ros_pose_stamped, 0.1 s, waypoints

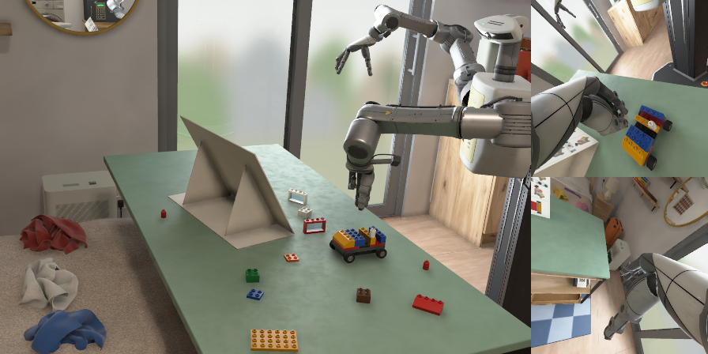R 494 -441 335, 0 0 -100, 100 0 0, 104, tips 9 -10 133, 25 112 135, 7 113 135, -11 113 131. L 450 443 144, 0 -1 -100, 4 100 -1, 5, tips 17 -41 135, 27 -63 136, 7 -61 135, -11 -46 60. Base. Camera 523 1959 749, 12 -93 -34, -99 -14 6
right_pose: {position: {x: 0.4945, y: -0.4410, z: 0.3351}, orientation: {x: -0.708, y: -0.707, z: 0.000, w: 0.000}}
right_gripper: {position: 0.1037}
right_thumb: {thumb_x: 0.0088, thumb_y: -0.0100, thumb_z: 0.1331}
right_index: {index_x: 0.0249, index_y: 0.1123, index_z: 0.1349}
right_middle: {middle_x: 0.0065, middle_y: 0.1127, middle_z: 0.1353}
right_ring: {ring_x: -0.0114, ring_y: 0.1131, ring_z: 0.1313}
left_pose: {position: {x: 0.4501, y: 0.4434, z: 0.1436}, orientation: {x: -0.021, y: -1.000, z: 0.006, w: 0.002}}
left_gripper: {position: 0.0050}
left_thumb: {thumb_x: 0.0169, thumb_y: -0.0407, thumb_z: 0.1345}
left_index: {index_x: 0.0269, index_y: -0.0631, index_z: 0.1363}
left_middle: {middle_x: 0.0067, middle_y: -0.0608, middle_z: 0.1347}
left_ring: {ring_x: -0.0107, ring_y: -0.0462, ring_z: 0.0602}
base: {forward: 0.0000, left: 0.0000, turn_left: 0.000}

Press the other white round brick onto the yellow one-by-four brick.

right_pose: {position: {x: 0.4956, y: -0.4405, z: 0.3341}, orientation: {x: -0.707, y: -0.707, z: -0.001, w: 0.000}}
right_thumb: {thumb_x: 0.0088, thumb_y: -0.0099, thumb_z: 0.1331}
right_index: {index_x: 0.0249, index_y: 0.1122, index_z: 0.1349}
right_ring: {ring_x: -0.0114, ring_y: 0.1130, ring_z: 0.1314}
left_pose: {position: {x: 0.4379, y: 0.4255, z: 0.1066}, orientation: {x: -0.120, y: -0.993, z: 0.013, w: 0.004}}
left_gripper: {position: 0.0000}
left_thumb: {thumb_x: 0.0179, thumb_y: -0.0567, thumb_z: 0.1286}
left_index: {index_x: 0.0232, index_y: -0.0488, index_z: 0.1311}
left_middle: {middle_x: 0.0068, middle_y: -0.0568, middle_z: 0.1328}
left_ring: {ring_x: -0.0107, ring_y: -0.0463, ring_z: 0.0601}
base: {forward: 0.0001, left: 0.0002, turn_left: 0.000}
